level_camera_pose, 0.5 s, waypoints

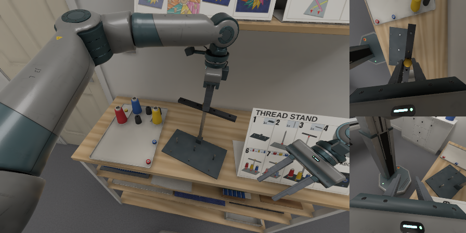R 294 485 166, -72 64 -28, -36 0 93, 49. L 123 374 435, 0 100 0, 24 0 97, 29. Base. Head 6 45. Camera 631, 0 71 70, 100 0 0
R574621291428564472464500593049 L531593359500600500524500597029 B500500500 E500500

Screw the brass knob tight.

L531593359500600500595500531019
